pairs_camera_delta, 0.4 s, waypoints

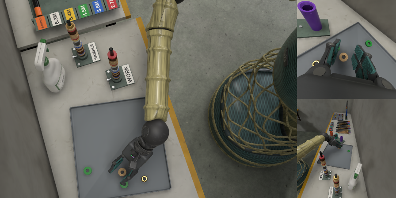R -97 257 1288, -51 66 55, -71 -68 15, 44. Camera 1371, 2 -24 -97

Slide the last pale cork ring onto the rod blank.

position x=-1 y=+5 z=+18 rotation rx=-0.1 ry=+0.0 rz=+0.1
